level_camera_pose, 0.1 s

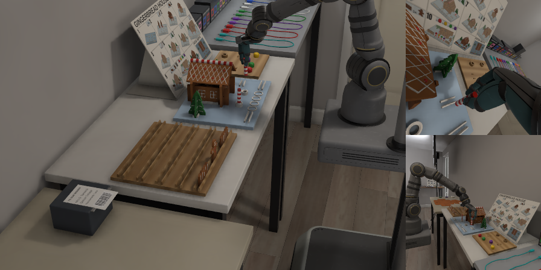R 129 793 1839, 0 100 0, -32 0 95, 4, tips 12 29 104, 17 46 106, 3 46 105. Base. Camera 1734, -1 51 86, 100 2 0
R532698710500600500468500595004t500500500i500500500m500500500 B500500500

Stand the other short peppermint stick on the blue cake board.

R531699698501600501472500596000t501507498i500494498m500498499
